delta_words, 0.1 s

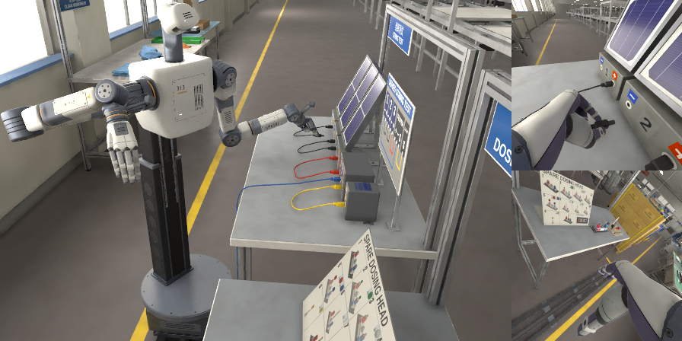R -351 538 1066, 0 100 0, 40 0 -92, 96, tips 15 -12 123, 21 106 124, 4 106 125, -13 107 122, -28 104 102. L 320 814 2032, 61 79 -7, -11 0 -99, 3, tips 15 -33 124, 16 -57 125, 7 -44 65, -9 -41 58, -21 -40 53. Base. Camera 863, 0 45 89, 100 0 0

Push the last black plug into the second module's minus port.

R right 0 L right 9 up 19 away 17 ccw 2 close 3t503471487i506528485m500500498r500500500l500500499 B500500500
